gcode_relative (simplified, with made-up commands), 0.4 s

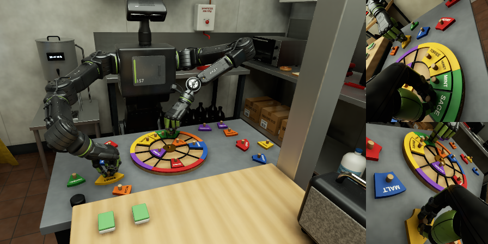R 553 -249 28, -3 5 -100, -35 93 6, 4, tips 15 35 124, 24 53 125, 6 54 125, -10 41 57, -22 41 52. L 356 36 38, 4 -5 -100, -46 88 -6, 3, tips 15 -36 125, 24 -53 125, 6 -55 125, -10 -43 56, -22 -42 51. Base. Camera 1225 -246 522, -84 32 -43, 34 94 3

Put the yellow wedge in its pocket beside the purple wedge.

T1 G91 G1 X-0.3 Y-0.5 Z6.8 A0.0 B0.0 C0.0 S0.2
T1 M100 (ring) 0.1 1.0 -0.9
T1 M100 (little) -0.5 1.1 -1.5
T2 G91 G1 X0.1 Y0.0 Z0.5 A0.0 B0.0 C0.0 S0.0
T2 M100 (thumb) -0.3 9.7 3.1
T2 M100 (index) 2.1 -4.8 1.5
T2 M100 (middle) 0.4 -4.9 1.7
